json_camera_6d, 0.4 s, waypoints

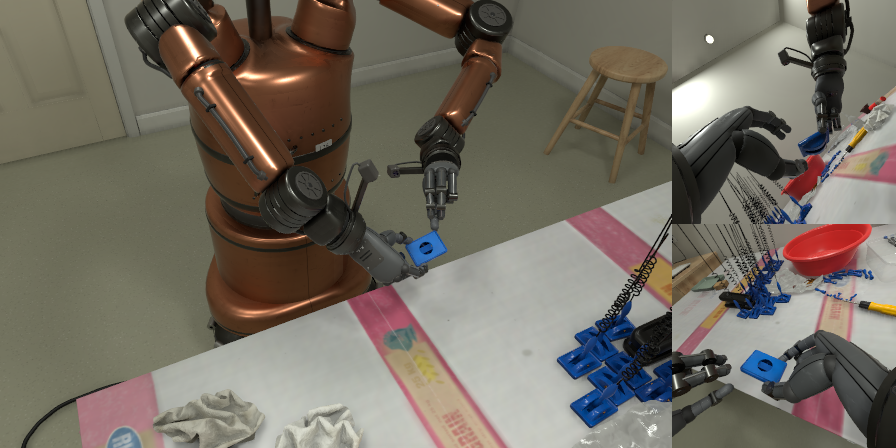R 119 46 806, 64 -1 77, 44 82 -36, 21, tips 12 15 105, 12 60 105, 5 38 53, -8 37 47. L 153 -9 832, -5 95 -32, 13 32 94, 42, tips 13 -12 104, 20 -66 105, 5 -66 105, -8 -34 55. Camera 678, 0 -75 -67
{"right": {"position": [0.119, 0.046, 0.806], "rotation": [0.627, -0.570, -0.531, 0.445, 0.822, -0.356], "gripper": 0.021, "thumb": [0.012, 0.015, 0.105], "index": [0.012, 0.060, 0.105], "middle": [0.005, 0.038, 0.053], "ring": [-0.008, 0.037, 0.047]}, "left": {"position": [0.153, -0.009, 0.832], "rotation": [-0.990, -0.005, 0.144, 0.134, 0.324, 0.936], "gripper": 0.042, "thumb": [0.013, -0.012, 0.104], "index": [0.020, -0.066, 0.105], "middle": [0.005, -0.066, 0.105], "ring": [-0.008, -0.034, 0.055]}}

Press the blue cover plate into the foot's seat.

{"right": {"position": [0.119, 0.046, 0.806], "rotation": [0.627, -0.570, -0.531, 0.444, 0.822, -0.357], "gripper": 0.006, "thumb": [0.014, 0.036, 0.100], "index": [0.015, 0.039, 0.099], "middle": [0.005, 0.038, 0.053], "ring": [-0.008, 0.037, 0.047]}, "left": {"position": [0.150, -0.007, 0.831], "rotation": [-0.990, -0.005, 0.144, 0.134, 0.332, 0.934], "gripper": 0.035, "thumb": [0.013, -0.021, 0.104], "index": [0.019, -0.063, 0.105], "middle": [0.005, -0.063, 0.105], "ring": [-0.008, -0.034, 0.054]}}
